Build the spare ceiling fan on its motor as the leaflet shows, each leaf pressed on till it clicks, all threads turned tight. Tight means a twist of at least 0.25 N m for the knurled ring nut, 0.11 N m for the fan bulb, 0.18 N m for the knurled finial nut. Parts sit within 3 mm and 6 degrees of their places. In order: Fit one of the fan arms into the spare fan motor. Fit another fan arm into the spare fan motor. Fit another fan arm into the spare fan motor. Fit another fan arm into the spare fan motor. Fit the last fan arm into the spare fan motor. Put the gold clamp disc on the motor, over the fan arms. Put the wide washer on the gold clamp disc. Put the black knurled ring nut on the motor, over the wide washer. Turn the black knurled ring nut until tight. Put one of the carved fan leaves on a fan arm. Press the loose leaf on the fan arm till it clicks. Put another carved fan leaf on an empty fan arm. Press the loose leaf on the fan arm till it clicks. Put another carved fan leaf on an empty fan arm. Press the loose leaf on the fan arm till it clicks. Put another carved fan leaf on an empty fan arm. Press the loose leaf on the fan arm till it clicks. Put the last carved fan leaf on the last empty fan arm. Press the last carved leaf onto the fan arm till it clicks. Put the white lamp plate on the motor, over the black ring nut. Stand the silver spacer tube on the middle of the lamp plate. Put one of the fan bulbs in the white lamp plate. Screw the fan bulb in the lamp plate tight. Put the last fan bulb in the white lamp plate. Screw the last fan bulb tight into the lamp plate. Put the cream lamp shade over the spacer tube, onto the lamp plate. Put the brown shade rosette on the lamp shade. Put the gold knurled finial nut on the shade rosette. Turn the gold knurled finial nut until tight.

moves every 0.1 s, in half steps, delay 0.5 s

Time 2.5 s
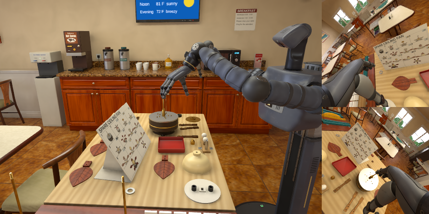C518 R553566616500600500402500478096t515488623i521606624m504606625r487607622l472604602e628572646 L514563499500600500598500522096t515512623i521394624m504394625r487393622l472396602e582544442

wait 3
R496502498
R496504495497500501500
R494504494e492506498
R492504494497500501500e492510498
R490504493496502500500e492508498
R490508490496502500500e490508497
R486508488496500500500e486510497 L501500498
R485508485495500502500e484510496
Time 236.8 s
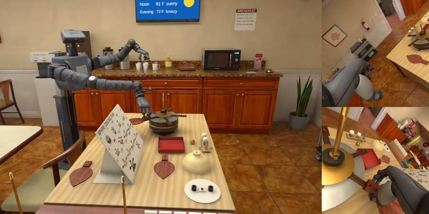C518 R474631603497600495550498414028t514523624i524566625m506566625r490543556l478542551e382578637 L467560761516598493409517537037t515489624i515418625m507457574r490460566l478461560e399554835

hold
R500502496
hold
hold
hold
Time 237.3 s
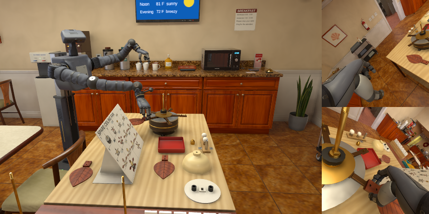C518 R474632603497600495550498414028t514523624i524566625m506566625r490543556l478542551e382578637 L467560761516598493409517537037t515489624i515418625m507457574r490460566l478461560e399554835

Rt502517496i499493498m500491496
R500502500t500501500i500500501m500499500
Rt500499500i500502500m500501500
Rt500498500i500503500m500503500
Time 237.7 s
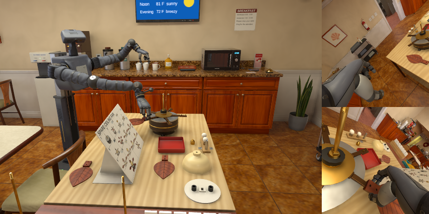C518 R474632603497600496551498414028t514522624i523565625m506565625r490543556l478542551e383577638 L467560761516598493409517537037t515489624i515418625m507457574r490460566l478461560e399554835

R500500500t500497500i500504500m500504500
R500494500t500494500i500508500m500510500r500499502l500499501
R500484500t500496500i500507500m500508500r500499504l500499504
R501478498t501500500i500505500l500499503
R507482490r500499506l501498503
R508490486501500498500r500499505l501498503e526452557
R508494486505500491500t500501500r500499505l501499503e504490497
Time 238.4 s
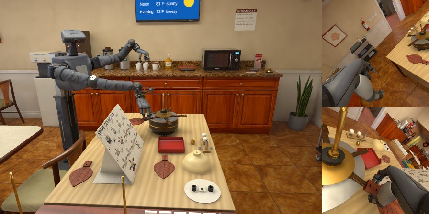C518 R474632602497600495550498414037t514518624i524570626m507570626r490543556l478542551e383577638 L467560761516598493409517537037t515489624i515418625m507457574r490460566l478461560e399554834

R506500485509500487500r500500502e473530436
R501504478511500483500r500500501l500500502e466540423
R501508478515498481500e466536436
R507500479518498475500
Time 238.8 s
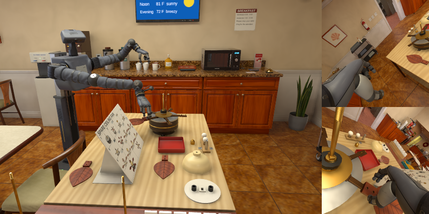C518 R475628601497600496550498414045t515516624i524576626m507577626r490541562l478539556e384574640 L467560761516598493409517537037t515489624i515418625m507457574r490460566l478461560e399554834

R504500488513498484500
hold
R501500498501500498500
R501500498
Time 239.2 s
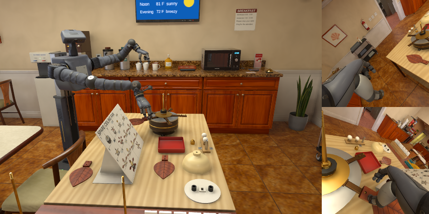C518 R476628598507600502550498414044t515517624i524576626m507577626r490540566l479539559e381576633 L467560761516598493409517537037t515489624i515418625m507457574r490460566l478461560e399554835

R500500500
R500506500
R498514499
R498520499
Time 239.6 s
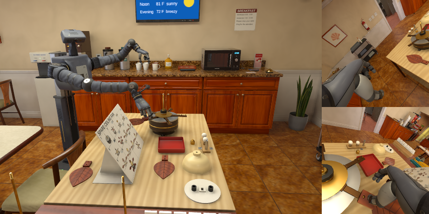C518 R477628596516598510551500414044t515517624i524576626m507577626r490540566l478538559e377580626 L467560761516598493409517537037t515489624i515418625m507457574r490460566l478461560e399554835

R498528499
R500534500
R501538498
hold
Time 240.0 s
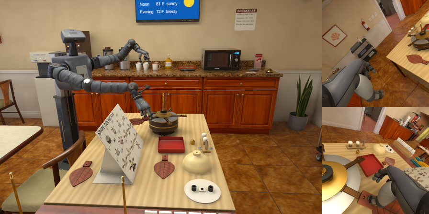C518 R478629596517598510551500414044t515517624i524576626m507577626r490540566l478538559e377580626 L467560761516598493409517537037t515489624i515418625m507457574r490460566l478461560e399554835

hold
R500530496
R499524497t499498502
R501516498
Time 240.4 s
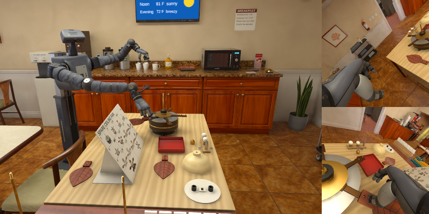C518 R477629596517598510551500414043t515518624i524576626m507577626r490540566l478538559e377580627 L466560761516598493409518537037t515489624i515418625m507457574r490460566l478461560e399554835

R501510498
R501502498
R501496498
R500496500t499498500
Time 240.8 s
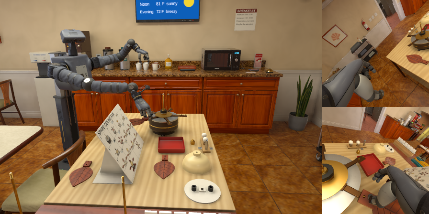C518 R477629596517598511551501414043t516518624i524576626m507577626r490540566l478538559e377580628 L466560761516598493409518537037t515489624i515418625m507457574r490460566l478461560e399554835

hold
R498498499t500500499
Rt500501499
R500496500
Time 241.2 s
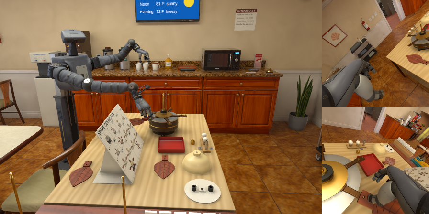C518 R477629596516598510551501414044t515517625i524576626m507577626r490540566l478538559e377580627 L467560761516598493409517537037t515489624i515418625m507457574r490460566l478461560e399554835

R500468500
R500438500
R498446499
hold
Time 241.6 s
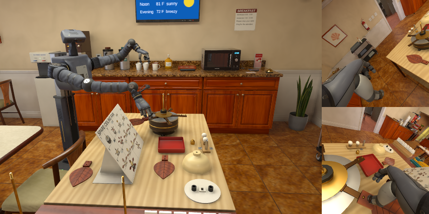C518 R477628596517598510551500414045t515516625i524576626m507577626r490540566l478538559e377580626 L467560761516598493409517537037t515489624i515418625m507457574r490460566l478461560e399554835

hold
hold
hold
hold
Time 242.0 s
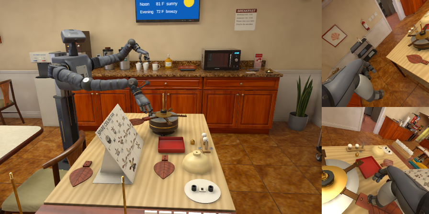C518 R478620596517598510551500414044t515517624i524576626m507577626r490540566l478538559e376578625 L467560761516598493409517537037t515489624i515418625m507457574r490460566l478461560e399554835

Rt500498501i499504501m499497498
Rt500489501i497513501m498483489
Rt500479500i495523500m499470470
Rt500476498i494522498m500473461
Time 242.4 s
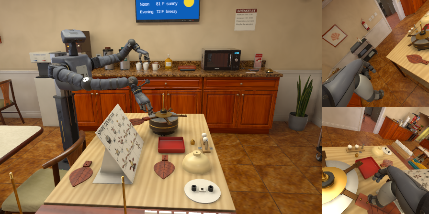C518 R477619596517598510551500414044t515517624i524576626m507577626r490540566l478538559e376577624 L467560761516598493409517537037t515489624i515418625m507457574r490460566l478461560e399554835

Rt501482497i495515496m501488467
Rm501499482
Rm501499491
Rt500499500m500499496
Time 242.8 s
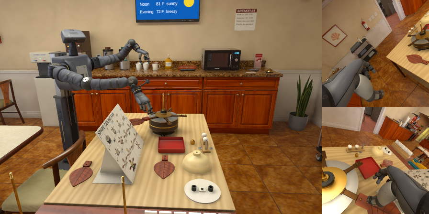C518 R477619596517598510551500414050t514510626i522586627m505564617r490540566l478538559e376577624 L467560761516598493409517537037t515489624i515418625m507457574r490460566l478461560e399554835

hold
Rm500500499
hold
R500496500t500503501i499497500
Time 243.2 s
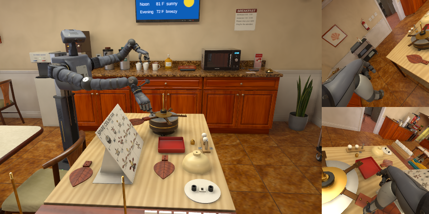C518 R477619596517598510551500414070t515488623i516602625m506545578r490540566l478538559e376577624 L467560761516598493409517537037t515489624i515418625m507457574r490460566l478461560e399554835

R499470497496496503500t500511501i499489500
R497440494494490508500t500511501
R485412481491486513500t500512500i500493499
R471398469489482517500t500511500i500491500
R455404449486480518500t500512500i500488500
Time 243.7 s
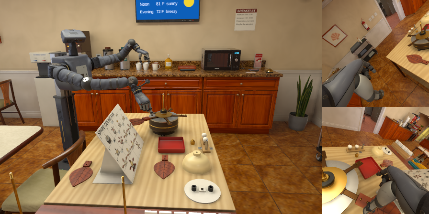C518 R477619596517598510551500414070t515488623i516602625m506544574r490540566l478538559e376577624 L467560761516598493409517537037t515489624i515418625m507457574r490460566l478461560e399554835

R441420432486480518500t500508500i500495500
R430440422486482518500t500508500i501495500m500500499l500501500
R424454417486482518500t500501500i500498500m499500500e451484440
R422468413484480517500t500503500m500500501e447490438
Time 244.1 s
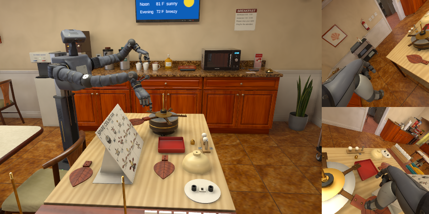C518 R476608594511599506556499417051t515500624i515590625m506544574r490540566l478538559e377570624 L467560761516598493409517537037t515489624i515418625m507457574r490460566l478461560e399554835

R420478412484480517500t500508499i500490499m500500499l501500500e442496442
R420486412484482514500t500501500i500499500m501500500
R420492412484482514500t500499500i500502500
R418502411484482514500t500498500m500500501
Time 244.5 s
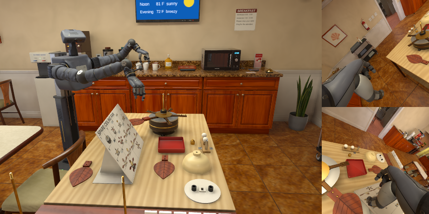C518 R464590580498600496568499427035t515512624i515580626m506544574r490540566l478539559e371563614 L467560761516598493409517537037t515489624i515418625m507457574r490460566l478461560e399554835

R418508411482480513500
R420516412480480512500
R419526414481482510500
R422540417481482510500
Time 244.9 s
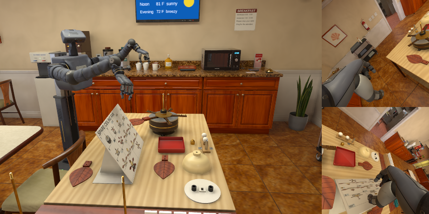C518 R446584560488598483578499437026t515518624i515573625m506544574r490540566l479539559e359562602 L467560761516598493409517537037t515489624i515418625m507457574r490460566l478461560e399554835

R427554420481480510500e426524474
R432570428481480510500e427526479
R437582435480482508500e429530485
R447596447478482507500e435532490
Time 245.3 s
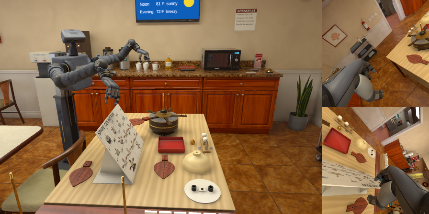C518 R428586540482593467586499450030t515516624i515578625m506543575r490540566l479539559e344566592 L467560761516598493409517537037t515489624i515418625m507457574r490460566l478461560e399554835

R456606456478480507500
R464614465478480507500
R473620474479482505500
R482624483478482502500
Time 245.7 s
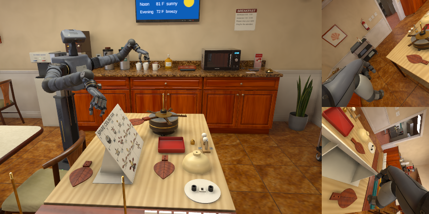C518 R412597523480585452593500463030t515516624i515578625m506544575r490540566l479539559e328571586 L467560761516598493409517537037t515489624i515418625m507457574r490460566l478461560e399554835

R487622491478480502500
R492602498483484502500
R496574500487488502500
R499540502493494501500
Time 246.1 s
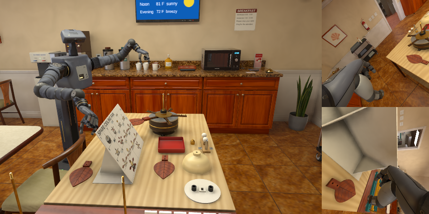C518 R402619512484575436597500476030t515516624i515578625m506544575r490540566l479539559e316578585 L467560761516598493409517537037t515489624i515418625m507457574r490460566l478461560e399554835

hold
hold
R500498500
R498500499
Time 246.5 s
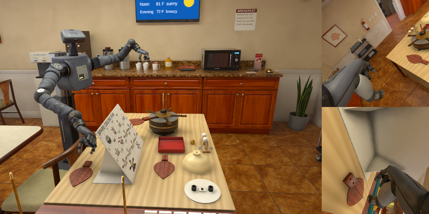C518 R399643509492564424599500489030t515516624i515578625m506544575r490540566l479539559e315589588 L467560761516598493409517537037t515489624i515418625m507457574r490460566l478461560e399554835

R498512499
R498526499
R497542501498500499500
R496550500
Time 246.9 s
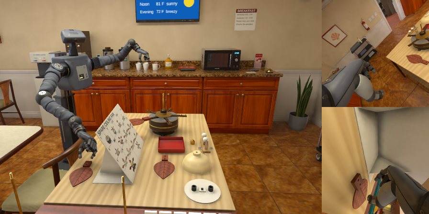C518 R399648509494562422600500492030t515516624i515578625m506544575r490540566l479539559e315592589 L467560761516598493409517537037t515489624i515418625m507457574r490460566l478461560e399554835

R497544501
R498530499
R498516499
hold
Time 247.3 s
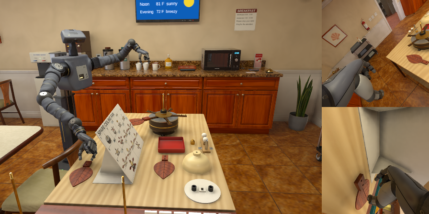C518 R399652509494562422600500492030t515516624i515578625m506544575r490540566l479539559e316593590 L467560761516598493409517537037t515489624i515418625m507457574r490460566l478461560e399554835

hold
hold
Rt500504500i500496500
Rt500505500i500495500
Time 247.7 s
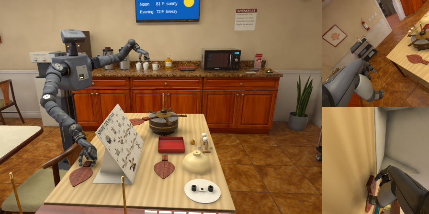C518 R398661509494561421600499492030t515516624i515578625m506544575r490540566l479539559e320598593 L467560761516598493409517537037t515489624i515418625m507457574r490460566l478461560e399554835

Rt500505500i500495500
Rt500504500i500495500
Rt500503500i500495500
Rt500503500i500495500
Rt500503500i500494500
Ri500496499
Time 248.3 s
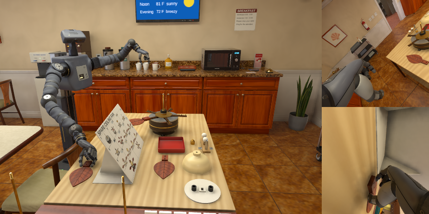C518 R398661509494561421600499492025t515519624i515575625m506543575r490540566l479539559e320599593 L467560761516598493409517537037t515489624i515418625m507457574r490460566l478461560e399554835

Rt501511498i502488497m500500498r500500498l500500499
Rt502520495i503481494m500500497r500500497l500500497
Rt502523493i503479493m500500497r500500497
Rt502524493i503478492m500500497r500500497l501501497
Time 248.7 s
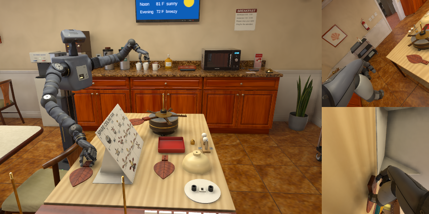C518 R398661509494561421600499492019t515523624i515569626m506543575r490540566l479539559e320599593 L467560761516598493409517537037t515489624i515418625m507457574r490460566l478461560e399554835

Rm500500497r500500497
Rm500500497r500500497l501501498
Ri503478493m500500497r500500497l500500498
R501496503
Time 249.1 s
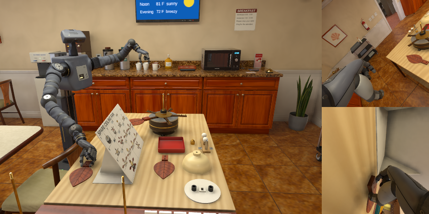C518 R398661509494561421600499492017t516524624i516567625m506544572r490540563l479539557e320599593 L467560761516598493409517537037t515489624i515418625m507457574r490460566l478461560e399554835

R501478512m500500497r500501497l500500498
R501458528
R502464564m500500497l500501499e441484487
R504480604
R505496623m500501498r499501499l500501499
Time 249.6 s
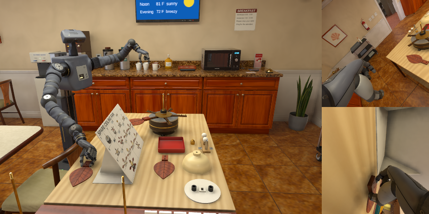C518 R398661509494561421600499492016t516524624i516567625m506544568r490540559l479540554e320599593 L467560761516598493409517537037t515489624i515418625m507457574r490460566l478461560e399554835

R504502620
R505514593
R504520561
R502516530
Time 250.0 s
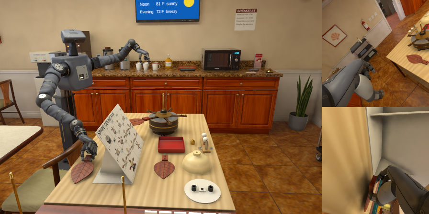C518 R398655516494561421600499492016t516524624i516567625m507544565r490541557l479541552e312596591 L467560761516598493409517537037t515489624i515418625m507457574r490460566l478461560e399554835

hold
hold
R500500500
hold
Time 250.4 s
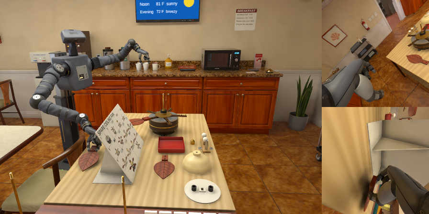C518 R399655540494561421600499492017t516524624i516567625m506545563r490542556l478542551e303598592 L467560761516598493409517537037t515489624i515418625m507457574r490460566l478461560e399554835

R500504500
R500510500
R500512500
R500510500
R500510500
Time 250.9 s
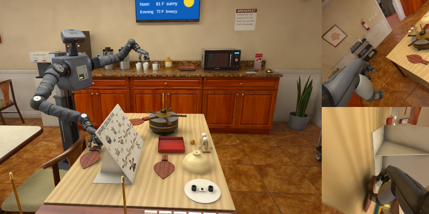C518 R399657544494561421600499492017t516524624i516567625m506545563r490542556l478542551e303600593 L467560761516598493409517537037t515489624i515418625m507457574r490460566l478461560e399554834

R500512500
hold
hold
Rt501520495i502481494r500501500
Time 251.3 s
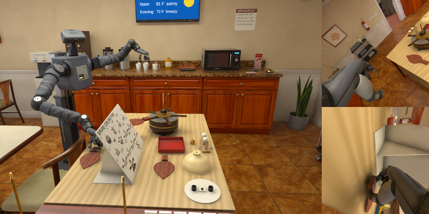C518 R400659544494561421600499492017t516524624i516567625m506545563r490542556l478542551e304601593 L467560761516598493409517537037t515489624i515418625m507457574r490460566l478461560e399554835

Rt501508498i501492498
R500498500t500499500i501500500r500499500
R498490499t500498500i501502500r500499500
R500454500t500497500i500503500
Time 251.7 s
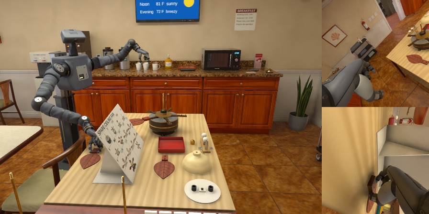C518 R400661544494561421600499492017t515524624i515567625m506545563r490542556l478542551e304602594 L467560761516598493409517537037t515489624i515418625m507457574r490460566l478461560e399554835

R500424500t500497500i500504500
R500442500t500494500i500507500m500499504r500499502l500499503
R499480502m500498507r500499506
Rt500497500m500498507r500500505l501498506
Rm500500506r500500503
Rm500501504r500500502l500500503
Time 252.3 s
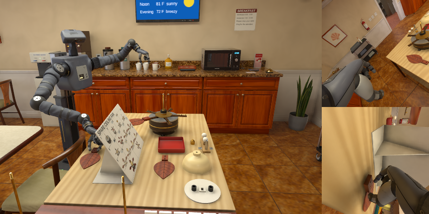C518 R400655544494561421600499492022t515521624i516571625m506545563r490541556l478542551e303600593 L467560761516598493409517537037t515489624i515418625m507457574r490460566l478461560e399554835

Rm500501503r500500502l500500502
Rt500499500i500502500m500500502
Rt500494501i501509501m499501512
Rt500484501i504519501m498514535r500500501
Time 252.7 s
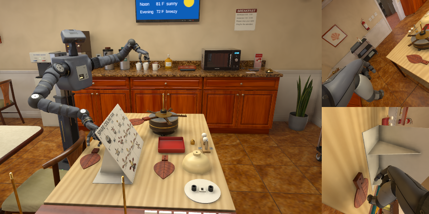C518 R399650544494561421600499492029t515516624i516577625m506542570r490541561l479540556e302597591 L467560761516598493409517537037t515489624i515418625m507457574r490460566l478461560e399554835

Rt500477499i505520500m499537546r500500502
Rt500479498i506518498m501557536l500500501
Ri505510498m502542516
Rm501527502
hold
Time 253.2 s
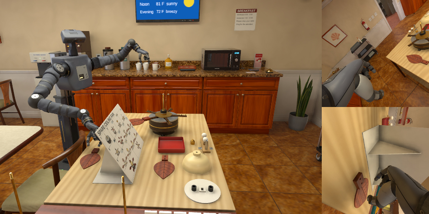C518 R399650544494561421600499492033t515514625i516581626m506543577r490541564l478539559e302597591 L467560761516598493409517537037t515489624i515418625m507457574r490460566l478461560e399554835

Rl501500500
R500500500502500501500t500508501i500495501m500498499
R500498500513500500500t500516501i500486501m500489499
R499494497528500499500t500515501i500486501m500489500
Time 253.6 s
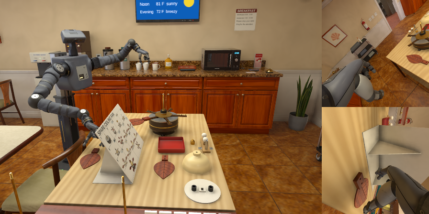C518 R399650544494561421600499492096t515489623i523604625m506596627r490541565l478539559e302597591 L467560761516598493409517537037t515489624i515418625m507457574r490460566l478461560e399554835

R499492497543500496500t500512500i500489500m500488500
R498492499555500495500t500512500i500489500m500488500
R498490499559500495500t500507500i500490500m500488500
R501490498559500495500t500506500i500496500m500490500
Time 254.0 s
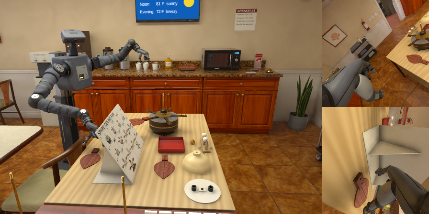C518 R399650544494562422600500492096t515490624i524604625m506605626r490541566l479539559e302597591 L467560761516598493409517537037t515489624i515418625m507457574r490460566l478461560e399554835

R501492498559502495500i500497500m500495500
R501494498559502495500m500499500
R500494500548500494500t500509499i499494499m500497499r500500499l500500499
R502496501537500495500t500502500i500498500m500498500r500500501l500499500
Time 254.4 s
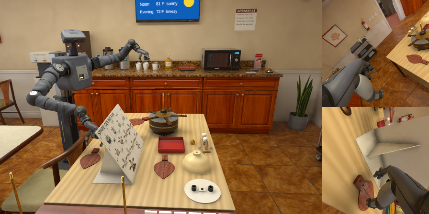C518 R399650544495582443600500492064t515509624i524586626m506589625r490541566l479539559e302590588 L467560761516598493409517537037t515489624i515418625m507457574r490460566l478461560e399554835

R501498503522500498500t500498500i500501500m500499500
Rl500500501
R500498500i500501500
hold
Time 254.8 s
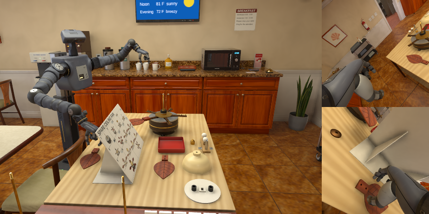C518 R399648545497598483600501491051t515514624i524580626m506580625r490541566l479539559e306588587 L467560761516598493409517537037t515489624i515418625m507457574r490460566l478461560e399554835

R500502500
R500514500
R499528502
R501540503498500499500
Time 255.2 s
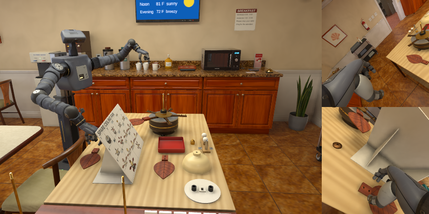C518 R400648546500600500600500491048t515515624i524579625m506579625r490541566l479539560e310589588 L467560761516598493409517537037t515489624i515418625m507457574r490460566l478461560e399554835

R499548502
R500544500
R500532500
R500518500
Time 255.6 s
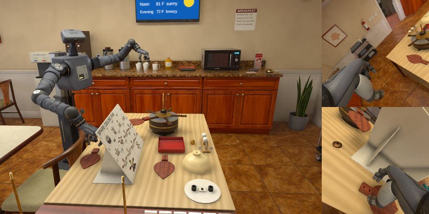C518 R400650546500600500600500491049t515515624i524579626m506579625r490541566l479539560e310590588 L467560761516598493409517537037t515489624i515418625m507457574r490460566l478461560e399554835

R499506502
hold
hold
Rt500504500i500497500m500497500
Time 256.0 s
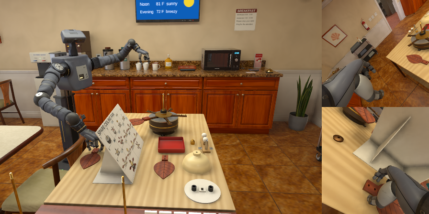C518 R400659546500600500600500491049t515515624i524579626m506579625r490541566l479539560e312594590 L467560761516598493409517537037t515489624i515418625m507457574r490460566l478461560e399554835

Rt500505500i500495500m500495500
Rt500505500i500495500m500495500
Rt500504500i500495500m500495500
Rt500504500i500494500m500495500
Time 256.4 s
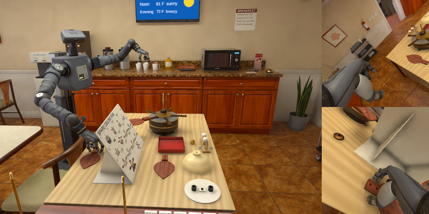C518 R400660546500600500600500491049t515515624i524579626m506579625r490541566l479539560e312595590 L467560761516598493409517537037t515489624i515418625m507457574r490460566l478461560e399554835

Rt500504500i500495500m500495500
Rt500504500i500494500m500495500
Rt500499500i500494500m500498500
Rt500510498i499495499m500496499r500500499l500500499
